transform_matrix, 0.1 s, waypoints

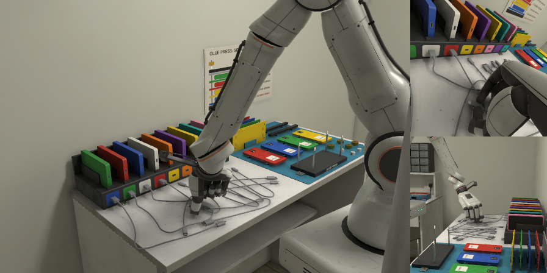R 523 178 3, 15 12 -98, 74 -67 3, 0, tips 24 50 154, 26 78 155, 9 63 95, -14 59 85, -30 57 77. Base. Camera -317 684 572, 79 -51 -34, -55 -84 -2
matrix: 0.657 0.740 0.148 0.523 0.731 -0.672 0.118 0.178 0.186 0.031 -0.982 0.003; gripper: 0.000; thumb: 0.024 0.050 0.154; index: 0.026 0.078 0.155; middle: 0.009 0.063 0.095; ring: -0.014 0.059 0.085; little: -0.030 0.057 0.077
base: 0.000 0.000 0.000

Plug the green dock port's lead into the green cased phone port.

matrix: 0.657 0.740 0.143 0.523 0.731 -0.672 0.116 0.178 0.181 0.028 -0.983 0.003; thumb: 0.025 0.054 0.153; index: 0.026 0.075 0.156; middle: 0.009 0.063 0.096; ring: -0.014 0.059 0.086; little: -0.030 0.057 0.078
base: 0.001 -0.001 0.000
